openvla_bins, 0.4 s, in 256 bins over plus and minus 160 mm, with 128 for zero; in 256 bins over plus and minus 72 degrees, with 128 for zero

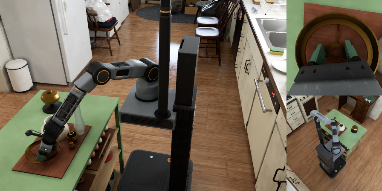R -521 299 1354, -50 76 42, -13 -54 83, 57. Base. Camera 1017, -2 -83 -55

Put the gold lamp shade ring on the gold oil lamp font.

128 113 118 128 128 128 129 128 128 128
